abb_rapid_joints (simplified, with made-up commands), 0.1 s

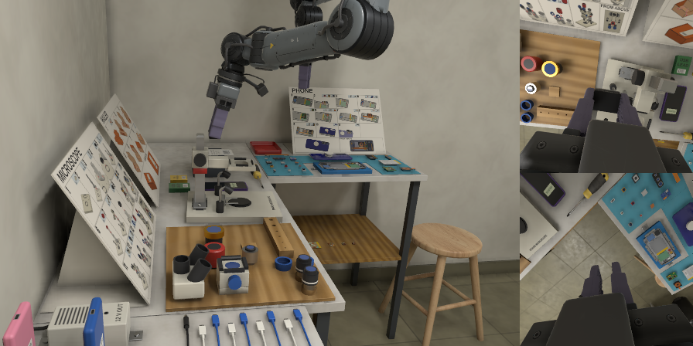R joints 27 61 -60 115 -74 -36 132, 300 -300 335, 0 0 -100, 0 -100 0, 17. L joints -1 13 -36 93 21 -78 44, 409 151 255, 23 13 -97, 47 -88 -1, 36. Torso joints 768. Base. Camera -65 1187 515, 30 -90 -31, -94 -33 5
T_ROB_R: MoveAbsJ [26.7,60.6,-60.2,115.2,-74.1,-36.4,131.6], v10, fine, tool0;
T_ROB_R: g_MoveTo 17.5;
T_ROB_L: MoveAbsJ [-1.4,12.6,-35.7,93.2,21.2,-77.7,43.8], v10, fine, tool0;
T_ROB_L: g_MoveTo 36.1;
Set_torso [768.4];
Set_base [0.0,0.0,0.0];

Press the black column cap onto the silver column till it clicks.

T_ROB_R: MoveAbsJ [26.7,60.7,-60.2,115.2,-74.1,-36.3,131.5], v10, fine, tool0;
T_ROB_L: MoveAbsJ [4.8,7.4,-37.1,84.7,20.7,-76.5,44.3], v400, fine, tool0;
T_ROB_L: g_MoveTo 0.0;
Set_base [0.1,-0.1,0.0];
